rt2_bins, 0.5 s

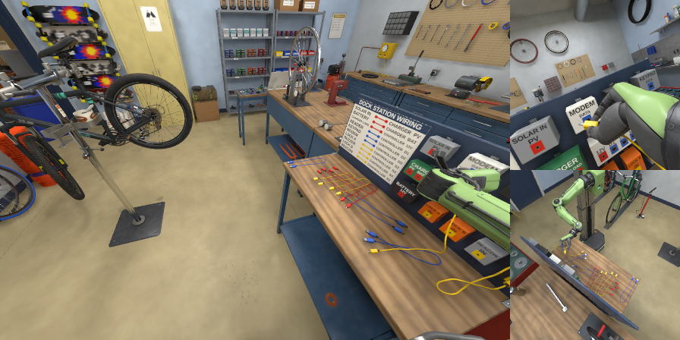R 448 -737 354, 62 -64 -45, -57 -76 31, 2, tips 16 35 123, 16 59 124, 7 45 62, -10 44 55. Base. Head -8 39. Camera 136 -14 707, 76 -11 -64, -15 -99 0

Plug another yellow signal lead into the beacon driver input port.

0 124 129 131 128 128 128 255 128 128 128 128 128 128 128 128 128 128 128 128 91 126 153 128 128
